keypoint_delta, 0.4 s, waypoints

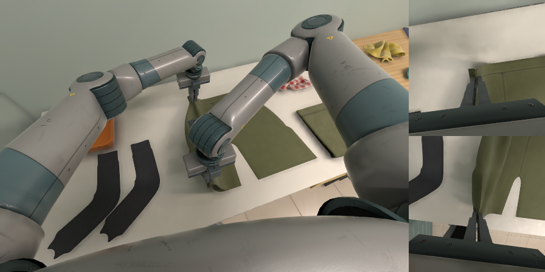R 15 575 196, 1 100 0, 95 -1 33, 4. L -50 645 606, -4 99 13, 95 0 33, 8. Base. Head -10 58. Camera 1520, 0 85 53, 100 0 0

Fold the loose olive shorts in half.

R500501500505499502497499499 L501500500495500499503500502 B503438518
